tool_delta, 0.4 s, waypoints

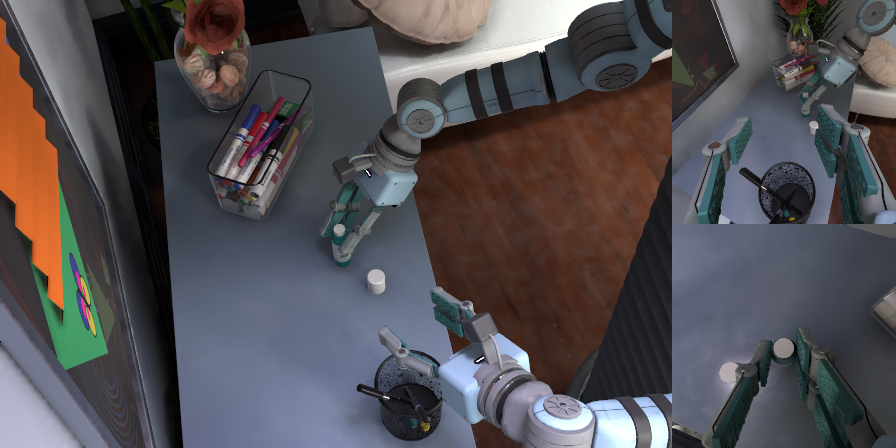R -68 1162 737, -48 83 -28, -49 1 87, 23. L 26 994 506, -54 40 74, 83 11 55, 64. Camera 1894, -6 84 54, 100 7 0

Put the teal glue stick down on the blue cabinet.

R497499504500499500477 L500500500500500500500
